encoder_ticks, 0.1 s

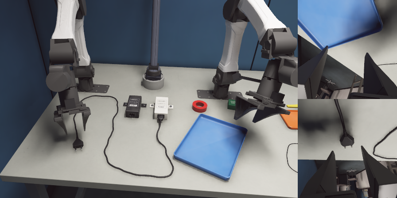R joints 10 3 118 33 84 -14, 398 -234 853, 41 18 -89, -42 91 -1, 54. L joints -15 -4 114 53 73 7, 345 320 903, 35 -22 -91, -28 90 -32, 75. Camera 991 49 1404, -82 -6 -57, -8 100 1
2158,2085,3393,2419,2999,1890,54,1872,2005,3345,2649,2873,2131,75

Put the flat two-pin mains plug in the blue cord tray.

2158,2116,3398,2379,3003,1913,54,1872,2005,3345,2649,2873,2131,75
